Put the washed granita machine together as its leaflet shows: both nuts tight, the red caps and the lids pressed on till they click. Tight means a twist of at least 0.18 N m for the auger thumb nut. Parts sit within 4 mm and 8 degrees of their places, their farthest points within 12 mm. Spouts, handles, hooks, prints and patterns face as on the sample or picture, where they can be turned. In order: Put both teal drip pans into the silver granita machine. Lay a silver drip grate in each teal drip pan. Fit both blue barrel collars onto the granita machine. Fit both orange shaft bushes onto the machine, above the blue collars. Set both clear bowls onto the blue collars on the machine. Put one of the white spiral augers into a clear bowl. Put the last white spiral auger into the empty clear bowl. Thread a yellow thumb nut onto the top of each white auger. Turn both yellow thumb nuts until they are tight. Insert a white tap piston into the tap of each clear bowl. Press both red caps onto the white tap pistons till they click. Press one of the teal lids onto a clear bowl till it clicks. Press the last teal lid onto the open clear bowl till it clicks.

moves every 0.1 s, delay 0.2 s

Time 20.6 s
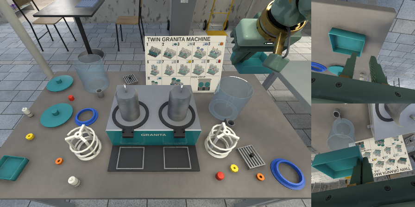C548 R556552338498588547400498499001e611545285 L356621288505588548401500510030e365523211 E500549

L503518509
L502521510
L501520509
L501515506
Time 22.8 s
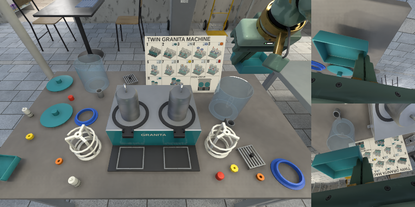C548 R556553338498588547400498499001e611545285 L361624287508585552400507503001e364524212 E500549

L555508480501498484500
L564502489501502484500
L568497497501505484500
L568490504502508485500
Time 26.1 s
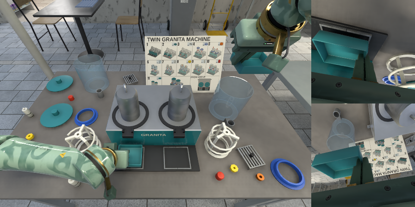C548 R556553338498588547400498499001e611545285 L466628303498588548400499499001e396569279 E500549

L500506499
L500505500
hold
hold
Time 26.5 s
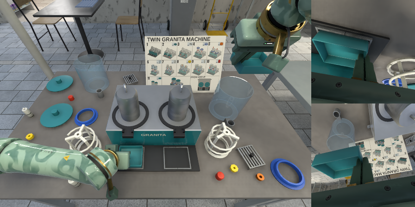C548 R556553338498588547400498499001e611545285 L466631304498587549400499498001e396571278 E500549

hold
R495506497498499500500 L500500499500500500517
R490514495496497500500
R485521492494496501500
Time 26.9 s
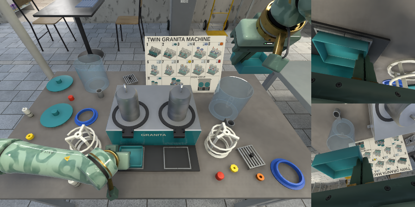C548 R555554338498589546400498498001e611545285 L466631304498587549400499498007e396571278 E500549

R483525489492495501500 L500498499
R480529485490494501500e491515504 L500490495
R478531481489492501500 L500480492500500500517
R477532473488490501500 L498472491
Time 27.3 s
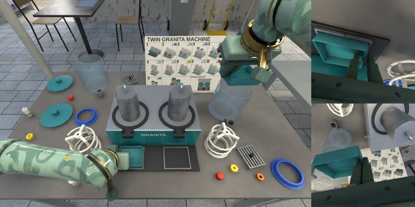C548 R546566333493594533401496490001e608550287 L466629302498587549400499498033e396570278 E500549

R479530464488489502500 L496466494e496484506
R483522457491487502500 L492462505e491476507
R487516451493485502500 L488460518e486470504
R490516450493485502500 L484462526e483468500
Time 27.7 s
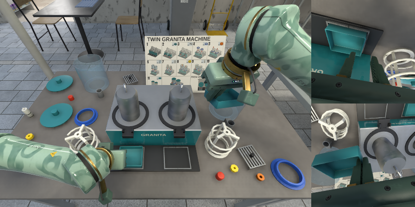C548 R539577319487597518403492476001e607556285 L464616301499587549400499498035e393564280 E500549

R491519449491486501500 L482464530
R491522451490487500500e501516492 L481466533
R492524453489488500500e498520492 L481468534500499500500
R492528456489490499500e496521492 L480469536
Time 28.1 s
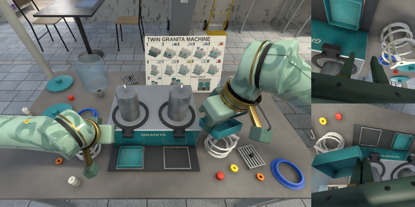C548 R534587296483599501412485456001e609562281 L456598315498588548400499498035e386551278 E500549

R492531462491494498500e494522492 L479472537
R489534475498501497500e489525492 L476477538
R485535489504507497500e485527493 L473483538500499500500
R482530501508511498500e481526494 L470490539
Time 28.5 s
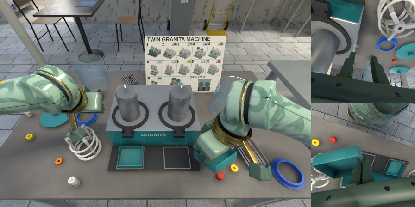C548 R531599283486599492414484452001e606572278 L448588329498588548400499497035e382544276 E500549

R482524509511512498500 L468498538501499500500
R482518514512511499500 L465506533501499500500
R481514517512511501500 L462511526
R480510519513511502500 L460515515
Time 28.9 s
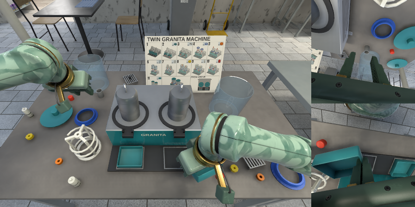C548 R523611285489599507407492465001e598582276 L434587345498588548400500496035e380544273 E500549

R480507520513510502500e478518494 L461516505
R480506521513510502500e478519493 L467516500501499500500
R480507520513511503500 L473514499
R482509519513511502500 L478512501
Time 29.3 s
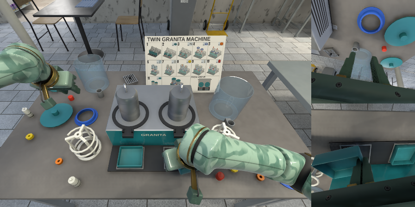C548 R514615294489596527402495479001e588590274 L418593349498588548400500496035e375546266 E500549

R485510518513510502500 L484509502
R490513514511509501500 L491504501
R496516510508508499500
R503517505504506498500
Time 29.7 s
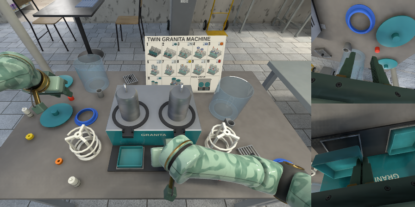C548 R508620301492589544400495493001e581595270 L410597350498587548400500495035e373546262 E500549

R507516500500504497500 L501500500
R506510499
hold
hold
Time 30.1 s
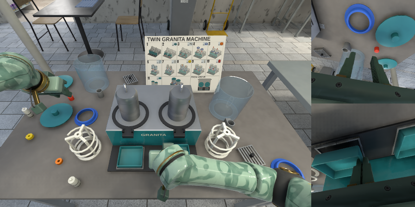C548 R509627302498588547400498500001e581597268 L410597350498587548400500495035e373546262 E500549

hold
hold
hold
L501499499
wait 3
